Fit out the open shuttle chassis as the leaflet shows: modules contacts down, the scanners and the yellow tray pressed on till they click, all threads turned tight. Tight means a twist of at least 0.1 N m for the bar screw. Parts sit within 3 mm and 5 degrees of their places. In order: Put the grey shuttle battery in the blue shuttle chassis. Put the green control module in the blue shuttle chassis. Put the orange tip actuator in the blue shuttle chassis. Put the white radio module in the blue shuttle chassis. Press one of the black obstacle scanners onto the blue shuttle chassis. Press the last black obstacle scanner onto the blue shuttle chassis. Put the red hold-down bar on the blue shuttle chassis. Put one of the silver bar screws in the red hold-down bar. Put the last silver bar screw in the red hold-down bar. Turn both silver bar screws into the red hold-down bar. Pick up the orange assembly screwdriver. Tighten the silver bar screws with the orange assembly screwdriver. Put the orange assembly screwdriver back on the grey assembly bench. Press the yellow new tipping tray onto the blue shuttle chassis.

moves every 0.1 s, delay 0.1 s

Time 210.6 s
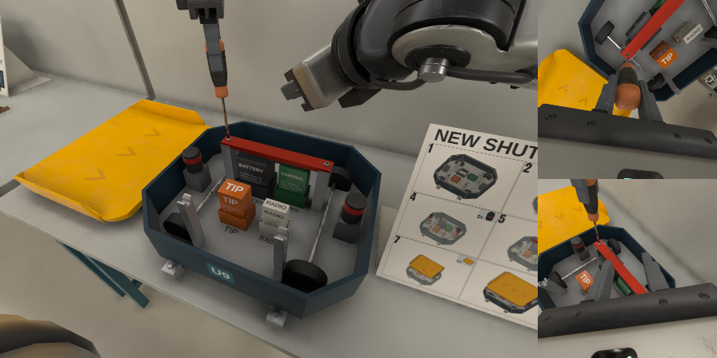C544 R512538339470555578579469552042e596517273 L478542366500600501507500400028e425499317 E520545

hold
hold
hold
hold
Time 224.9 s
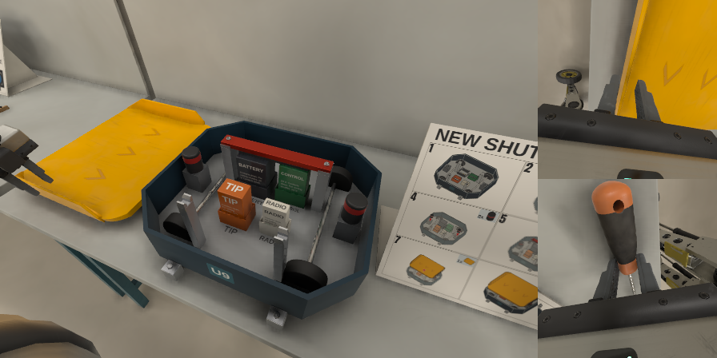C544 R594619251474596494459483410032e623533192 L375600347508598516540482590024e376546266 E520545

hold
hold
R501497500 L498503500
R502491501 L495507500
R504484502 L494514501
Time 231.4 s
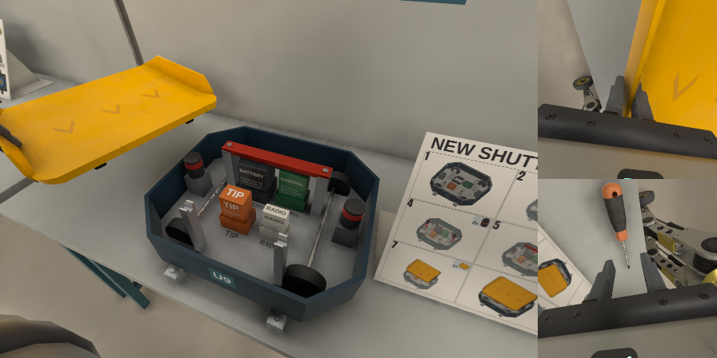C544 R597595252474596493459483410038e621532184 L370574355516597517569477569012e378535278 E520545

L509469509505513497500e507490520
Re501503500 L512476506504513497500e507494518
L515477507505513497500e507492515
Re500497501 L520479506505514497500e506486511
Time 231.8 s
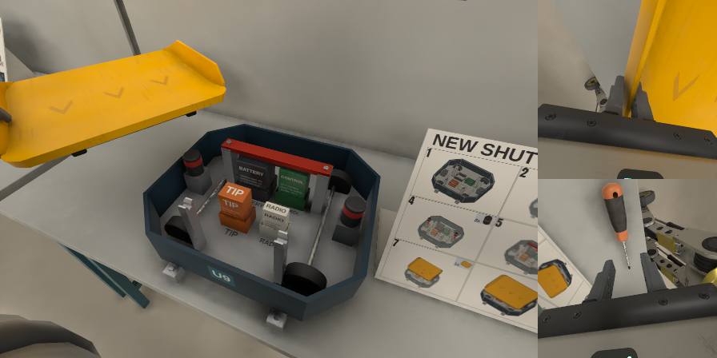C544 R597593252474596493459483410038e621533184 L373562358518598513581478554012e381528284 E520545

L524485505504513496500
L524490504504511496500
L525496502503511495500
L527496502502511495500
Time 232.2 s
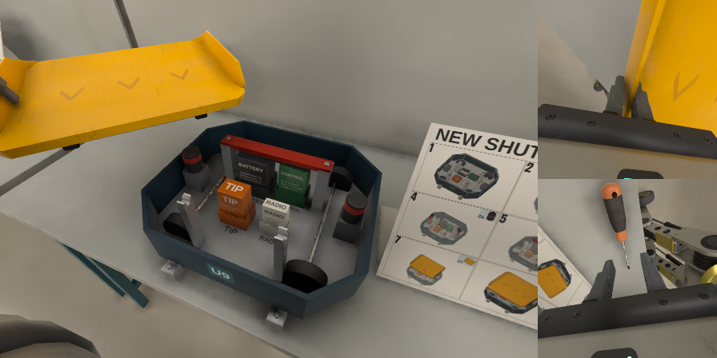C544 R597592252474596494459483410038e621530184 L383556360520597511590478536012e382523285 E520545

R500499500500500500462 L528496502502510495500
R498495504500499500500 L529496502502510495500
R495489509501497499500 L529497502502510495500
R490480517502495499500 L530498503502511495500
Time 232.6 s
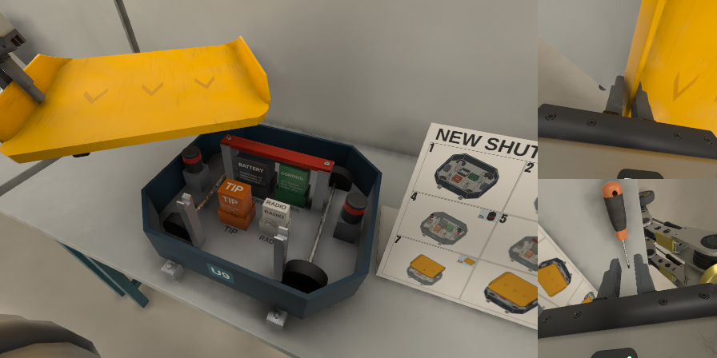C544 R596590253474596493460483410000e622530186 L395556361521597507595478521012e383521287 E520545

R485472524503493499500e505500513 L530498503501511495500e508514518
R482469528503492499500e510500535 L531498502501511495500
R480468530502491499500e510497543 L535500501501511495500e503517507
R481468533503491499500e506495545 L542499502501514495500
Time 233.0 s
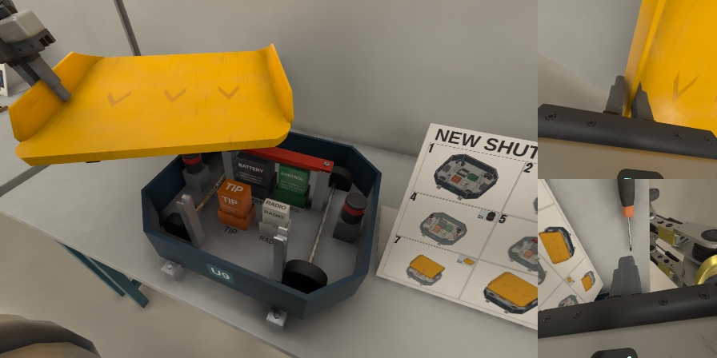C544 R590580262476597495469487406000e625531196 L404556362521598505597479509012e384522290 E520545

R481470533504491499500e503493546 L545498503500515494500
R480472533504491500500e500492546 L540497503500513494500
R478473534504491500500e497491546 L535496503500510494500
R477476536504491500500e493488547 L536498502500510494500
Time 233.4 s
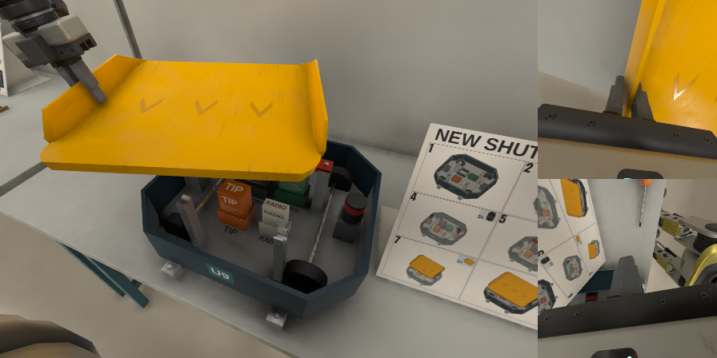C544 R580564279479598497484493402000e626526222 L423557363522598500597478488012e389522297 E520545

R477479536503491500500 L538499503500511495500
R479482533503492500500 L538499502500511496500e517490520
R482486529503493500500 L538499502499510495500e518490520
R487490520503495500500 L535498501499509495500e517494519
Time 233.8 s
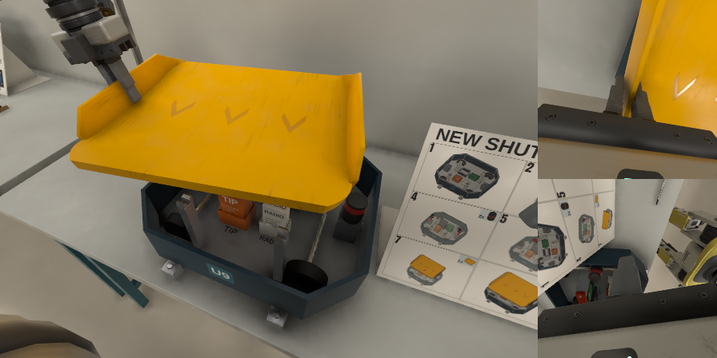C544 R572555293479598498496497400000e623522237 L437558364521598497594479474012e394519302 E520545

R492494512 L532500500499508494500
R497498505501499500500 L523503499499506495500
R499499501 L515505499499504495500
L508506499
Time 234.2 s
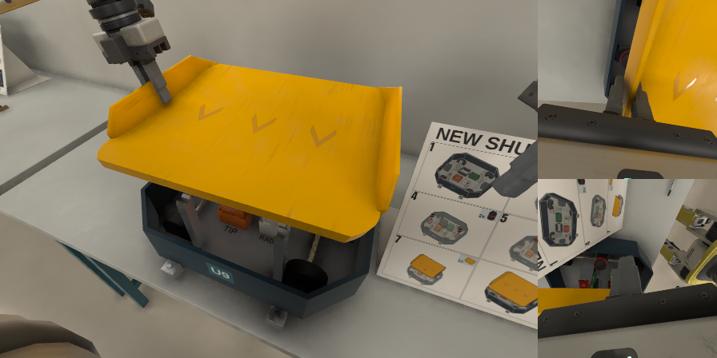C544 R568553299480598499501500400000e620520244 L451559365521598495590479461012e400518308 E520545

L503504499
L501501499
L501498499496500495500
hold
